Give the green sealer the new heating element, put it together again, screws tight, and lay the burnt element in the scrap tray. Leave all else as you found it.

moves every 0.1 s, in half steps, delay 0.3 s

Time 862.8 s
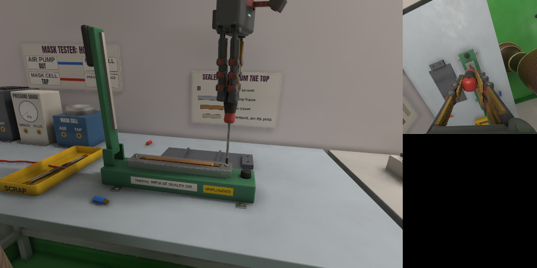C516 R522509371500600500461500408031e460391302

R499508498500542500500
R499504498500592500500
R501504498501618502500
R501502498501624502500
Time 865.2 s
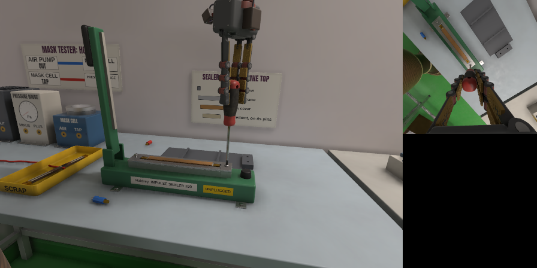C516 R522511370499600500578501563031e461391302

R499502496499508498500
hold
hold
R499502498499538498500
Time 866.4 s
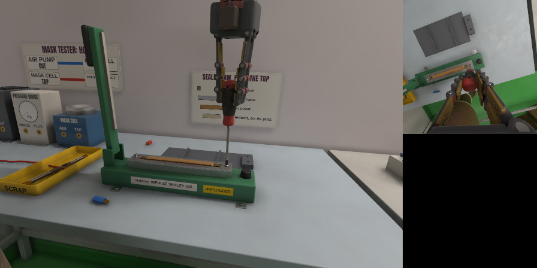C516 R521511371500600500588500453031e460391302

R499502496500504500500
R499498496500496500500
R499494496499490498500
R497484497499490498500
R497474497499488498500
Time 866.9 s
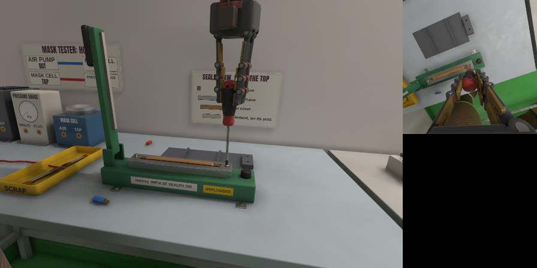C516 R521511371500600500587500452031e460391302

R495476497499452498500
R493484496500410500500
R487492498500386500500
R484492501500382500500
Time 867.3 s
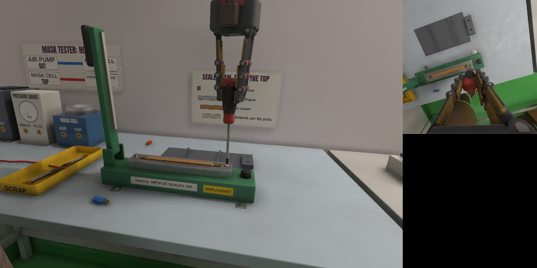C516 R521509370500600500591500458031e459390301

R475492501500382500500
R470490503500382500500
R461492503502382499500
R458494506502382499500
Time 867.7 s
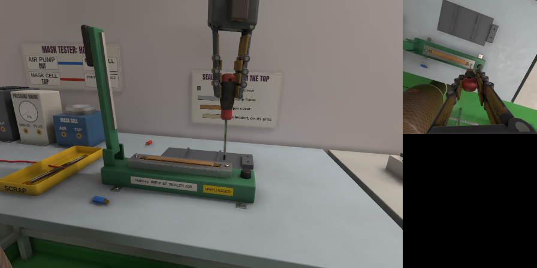C516 R519507370500600500596500528031e458389300

R454492507502382501500
R452492508501382502500
R448494509502380501500
R445496512502380501500
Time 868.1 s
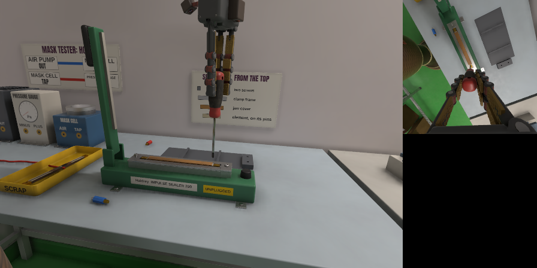C516 R512506372500600500544500590031e454388299

R443494511504382501500
R440496510504382501500
R440496510504382501500
R441496511504382501500
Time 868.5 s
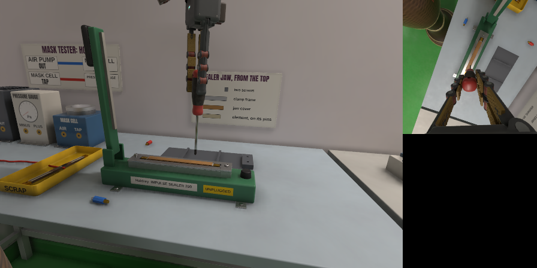C516 R503506374498600500462499593031e450387298

R441496511504382501500
R440498510506382500500
R442496509506382500500
R444496508506382500500
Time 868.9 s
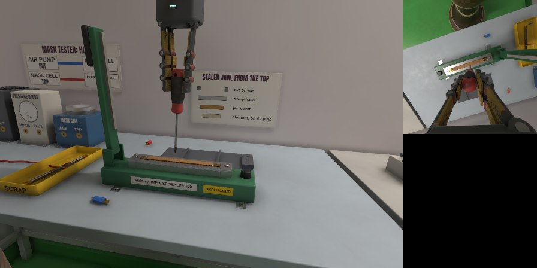C516 R491505377497600501406496534031e446386297

R448498507506382500500
R449500505506382500500
R455500503508382500500
R461500501508382500500
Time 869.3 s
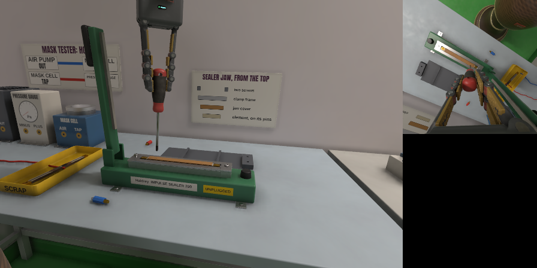C516 R479506380495600501412496453031e442385297

R467500501508380500500
R475500499508380500500
R482500497508382500500
R489500497508390500500
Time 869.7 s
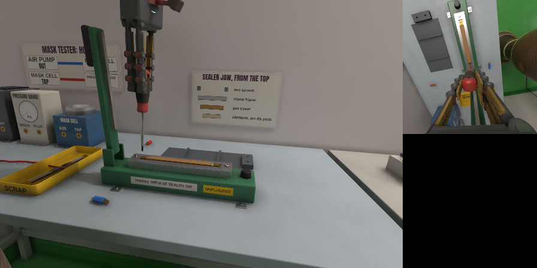C516 R470506381494600501476500403031e439384296

R495498497506428498500
hold
R499496496
R499496496500500500500
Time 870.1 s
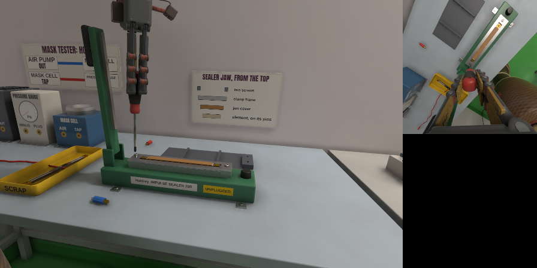C516 R466507381493600501555505416031e438385296

hold
hold
hold
hold
R499498498
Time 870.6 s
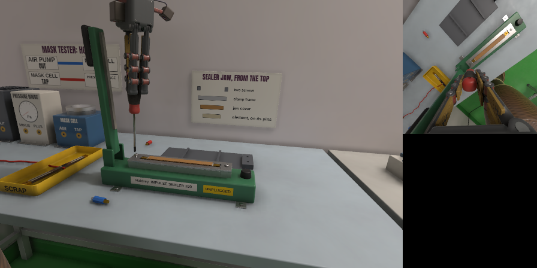C516 R466507381493600501565505424031e438385295

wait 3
R502496499
R502498501
R502498501
hold
hold
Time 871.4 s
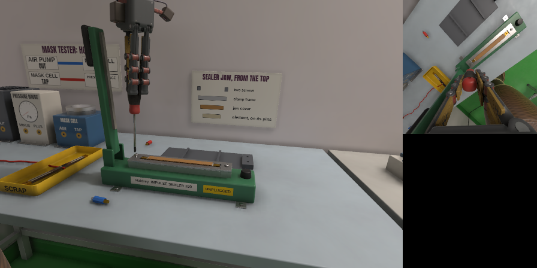C516 R466507381493600501565505424031e438385296

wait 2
R498500499
R498506499
R497510497
R499512496
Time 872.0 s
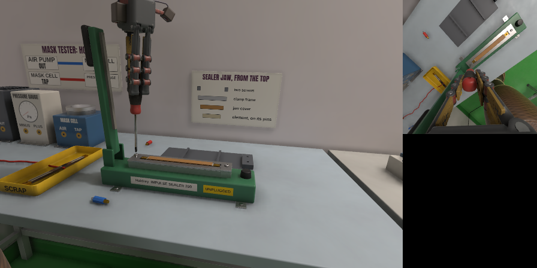C516 R466508381493600501565505424031e438385296

hold
hold
hold
R500504500496546501500
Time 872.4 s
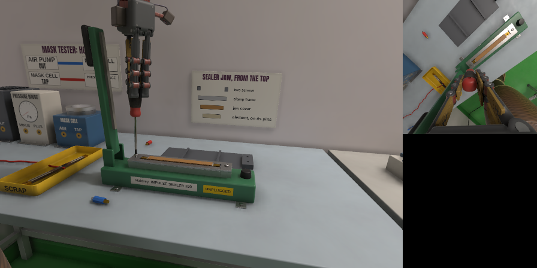C516 R466509382494600501565505424031e439385297

R501504502492594502500
R502504501492620502500
R502504501492622502500
R502504499492624502500
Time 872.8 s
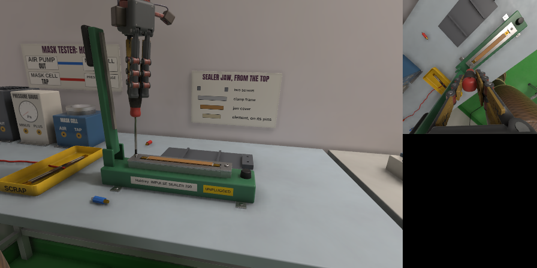C516 R466509382493600501557505418031e439385297

R502504499492624502500
R503504497492624502500
R503504497494622502500
R503502495494622502500
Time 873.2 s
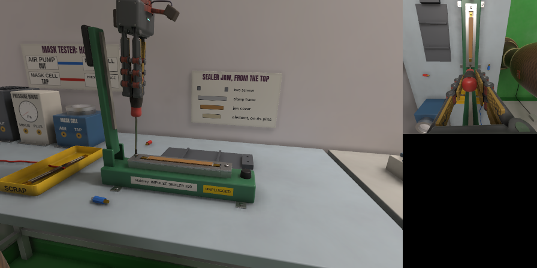C516 R467509382493600500476499403031e439386299

R503502495494622502500
R503502495492624502500
R501502496492624502500
R501502496492624502500
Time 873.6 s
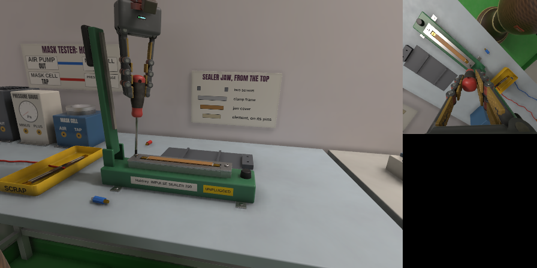C516 R467510382493600500411494455031e440385299

R500502494494622502500
R498502494494622502500
R498502494494622502500
R497502497492624502500
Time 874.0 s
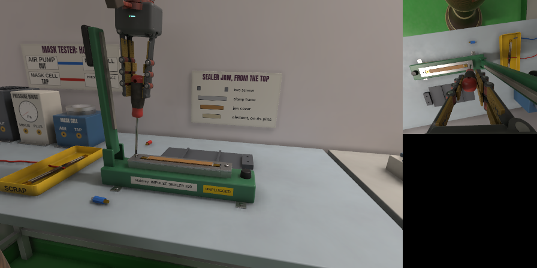C516 R468510382493600500408493539031e440385299

R497502497492624502500
R498502499492622500500
R497502497492622500500
R497502497492624500500
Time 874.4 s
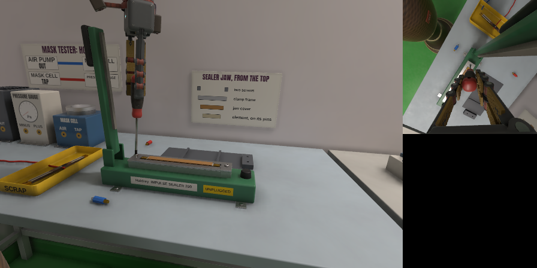C516 R467510381492600501469497595031e440385298

R497502497494624500500
R498502499492622500500
R498500499492614500500
R498494499496576499500
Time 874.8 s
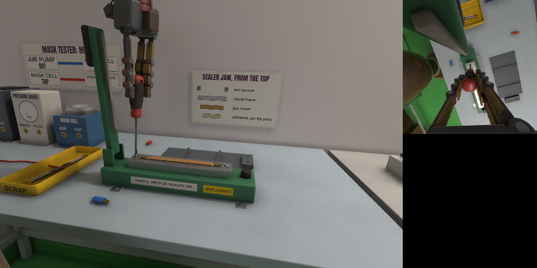C516 R467510381492600501552503585031e439384298

R499486498499524498500
R501484498504456499500
R503488495508404498500
R503496495510380497500
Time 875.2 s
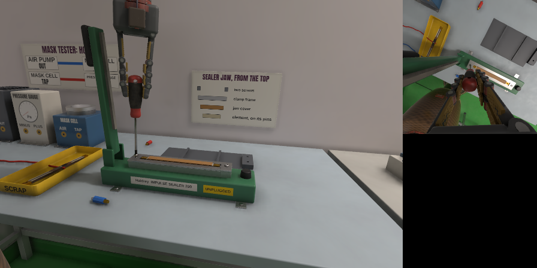C516 R466510381493600501596507528031e439384298

R503498497510376497500
R502498499508374498500
R502496499508374498500
R502496499510374497500
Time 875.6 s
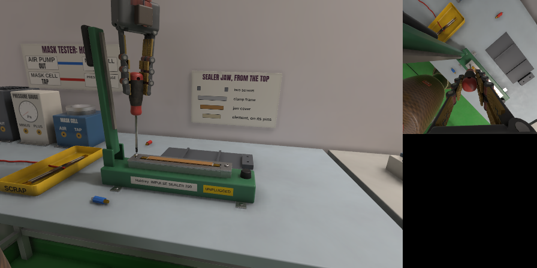C516 R467508381493600502569503573031e439384296

R502496499510374497500
R502496499510372497500
R501496502510372497500
R501498502510374497500
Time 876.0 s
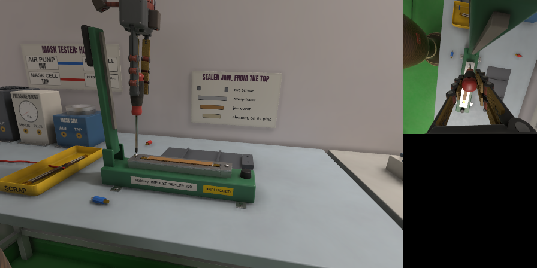C516 R467508381493600501487498599031e439384297

R499498502510374497500
R498496501510372497500
R496496499510372497500
R496496499509374495500
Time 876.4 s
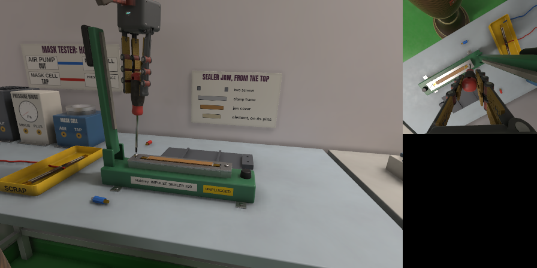C516 R468508382493600501415493552031e439385297

R496498499509374495500
R496496499510374497500
R495498497510374497500
R497496497510374497500
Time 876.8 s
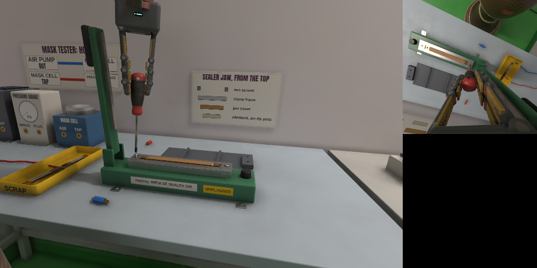C516 R467508382493600501407494465031e439385298

R497496497510372497500
R497496497510372497500
R496496495508382498500
R497496497506424498500
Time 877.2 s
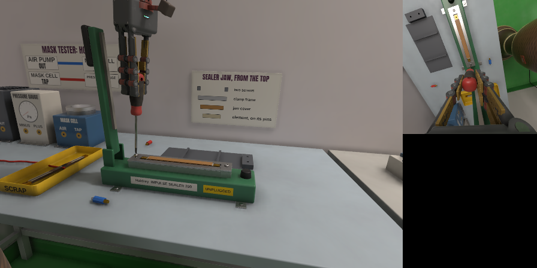C516 R467508382493600501469499405031e439385297

R499496498502468499500
hold
hold
hold
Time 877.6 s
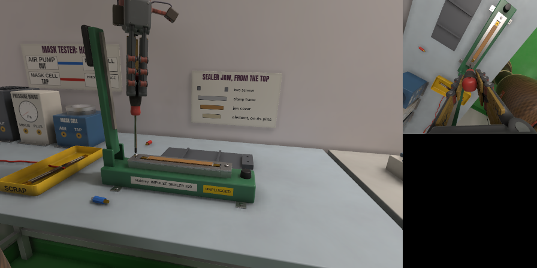C516 R466508382493600501543504410031e439385297

R499504496
R499510498500508500500
R499510498498550501500
R502502499494596502500
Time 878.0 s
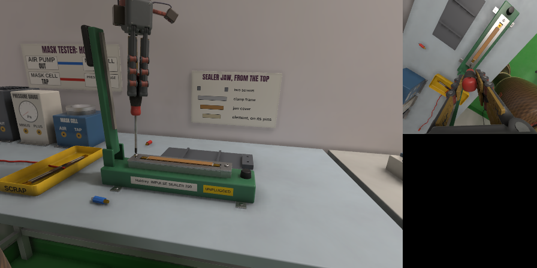C516 R466508382493600501546504411031e439385297

R502502499492620502500
R502502501490626503500
R504502501490628503500
R504502499492628502500
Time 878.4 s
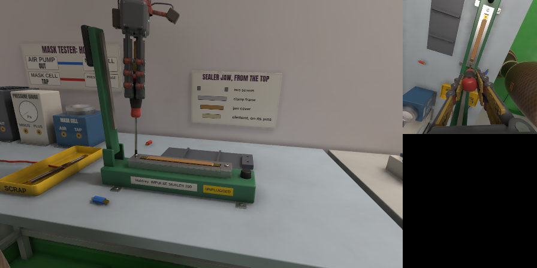C516 R466510382493600501504502400031e439385298

R503502497492628502500
R501502496492628502500
R501502496492630502500
R501502496492630502500
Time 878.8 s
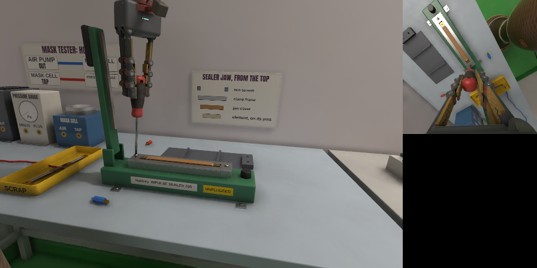C516 R467510382493600500425495434031e440386299

R501502496492628502500
R500502494494628502500
R498502494494628502500
R498502494494628500500
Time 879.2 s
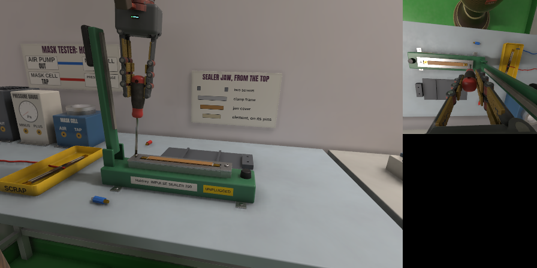C516 R468510382492600500402493518031e440385299

R499502496492628500500
R499502496492628502500
R497502497492628502500
R497502497492628500500
